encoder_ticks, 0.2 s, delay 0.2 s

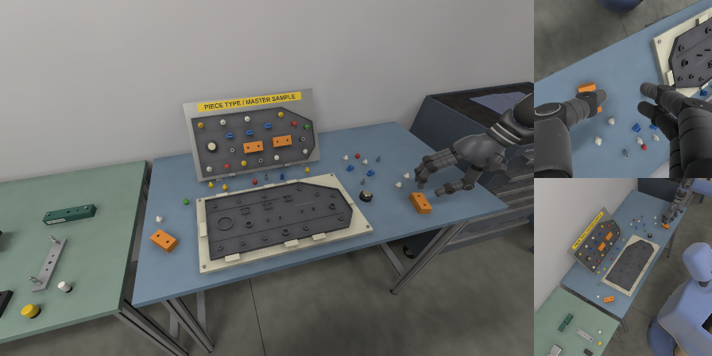R joints 82 83 -71 112 -85 22 47, 600 -502 120, 5 41 -91, 24 88 41, 45, tips 0 -35 177, 15 33 178, -15 33 178. Torso joints 642. Head -2 43. Camera 137 -11 597, 73 -2 -68, -3 -100 -1
2979,2987,1240,3328,1081,2297,2586,45,0,-35,177,15,33,178,-15,33,178,642,2031,2537

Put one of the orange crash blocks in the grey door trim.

3137,2965,1064,3325,1088,2292,2573,46,0,-35,177,15,33,178,-15,33,178,640,2030,2537
